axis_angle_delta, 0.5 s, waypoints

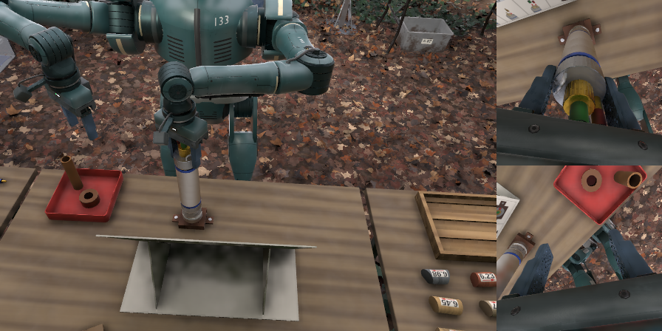R 398 -254 1045, 0 1 -100, -61 -79 -1, 67. L 455 -5 1013, 0 1 -100, -51 -86 0, 53. Base. Camera 1058 124 1633, -69 2 -73, -1 100 4

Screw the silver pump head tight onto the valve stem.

right position: 0.0 0.0 0.0
left position: -0.1 -0.1 -0.1; rotation: 0.01 0.02 -1.00 21.6; gripper: 4.4
base: 0.0 0.0 0.0
